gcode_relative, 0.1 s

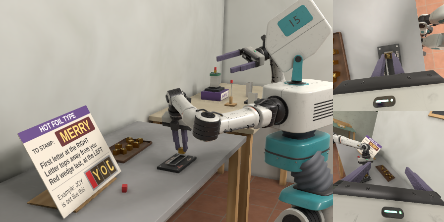R 396 73 399, 39 90 -22, 91 -33 26, 128. L 377 361 63, 17 -32 -93, -92 -39 -4, 25. Base. Camera -892 1556 644, 73 -64 -23, -66 -75 1

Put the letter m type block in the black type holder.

T2 G91 G1 X0.2 Y0.0 Z-4.1 A0.0 B0.0 C0.0 S15.4
